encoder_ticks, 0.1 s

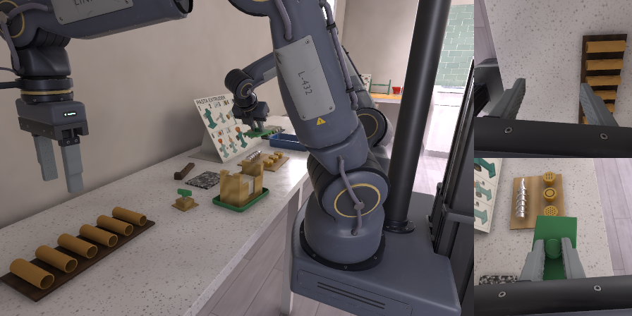R joints 10 35 40 107 109 -101 145, 425 -256 206, 3 -70 -71, -100 -4 0, 21. L joints 27 18 9 77 -23 79 68, 451 441 253, 0 1 -100, 99 -12 0, 68. Torso joints 498. Base. Camera 5 703 432, 44 -84 -31, -88 -47 1
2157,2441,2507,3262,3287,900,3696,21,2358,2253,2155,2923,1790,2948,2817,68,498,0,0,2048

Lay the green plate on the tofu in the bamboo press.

2014,2487,2417,3244,3350,912,3770,0,2358,2253,2155,2923,1790,2949,2817,68,497,0,0,2048
